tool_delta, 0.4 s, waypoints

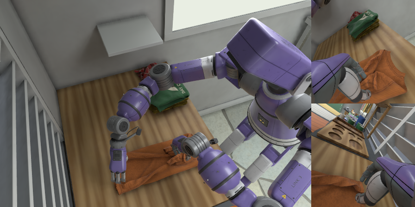R -139 951 381, -1 99 -11, -3 -11 -99, 31, tips 15 24 124, 21 70 125, 4 70 125, -12 70 122. L 121 935 464, 8 99 -15, 46 -17 -87, 31, tips 15 -24 124, 21 -70 125, 4 -70 125, -12 -70 122. Base. Camera 1823, 0 78 62, 100 0 0

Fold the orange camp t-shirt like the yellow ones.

R496478483505498519499t500500500i500500500m500500500r500500500 L485531489510502484501t500501500i500500500m500500500r500500500 B500500500
